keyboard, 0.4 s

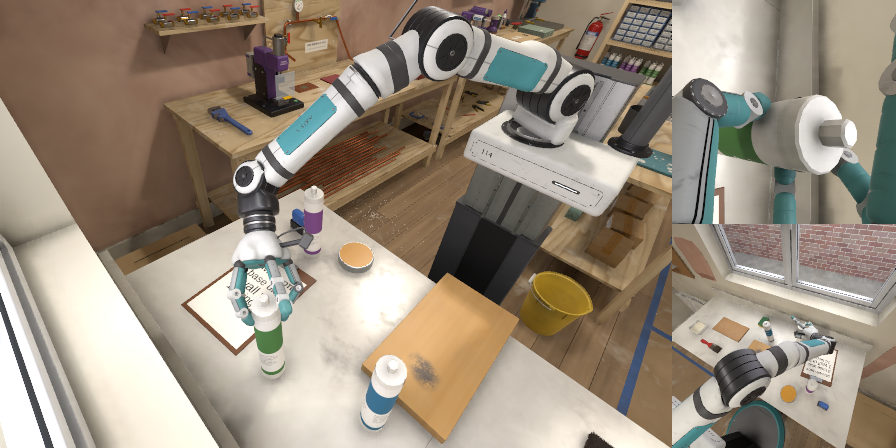R -88 522 330, 16 55 -82, -98 0 -19, 43, tips 0 -29 146, 104 -34 137, 16 24 145, -17 25 146, -103 -33 138. Camera 708, 5 67 74, 100 -7 0

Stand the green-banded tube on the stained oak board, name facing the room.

> d37 r43 w11 i1 e10 x15 index -4 1 2 ring -1 -1 0 little 1 1 1
